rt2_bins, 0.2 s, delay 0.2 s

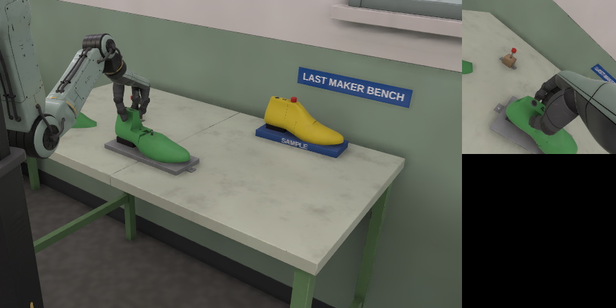R 566 -43 118, 0 0 -100, 93 -37 0, 27, tips 20 29 148, 31 76 150, 7 76 149, -13 51 67. Base. Camera -720 -626 650, 89 18 -43, 22 -97 5

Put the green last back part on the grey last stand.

0 127 128 126 128 128 128 227 128 128 128 128 128 128 128 128 128 128 128 128 128 128 128
